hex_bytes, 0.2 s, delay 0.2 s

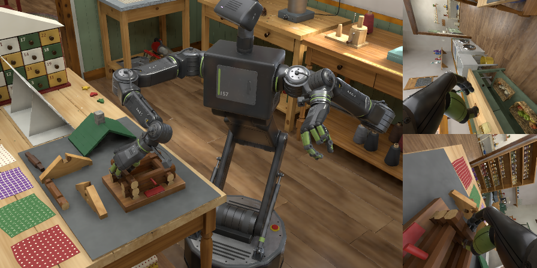R -266 945 1226, -28 86 42, -83 0 -56, 23, tips 15 26 125, 23 63 126, 6 63 125, -10 43 56, -22 42 50. L 361 739 1061, 42 71 -57, 81 0 59, 35, tips 15 -22 124, 24 -72 126, 6 -72 125, -10 -40 66, -21 -39 59. Base. Camera 1049, 0 54 84, 100 0 0

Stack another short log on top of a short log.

8008008008008008009DF7FF7F180180182380180081D8018017E382F7FD7EF836800800800800800800A2E800800800800800800800800800800800800800800800800800800
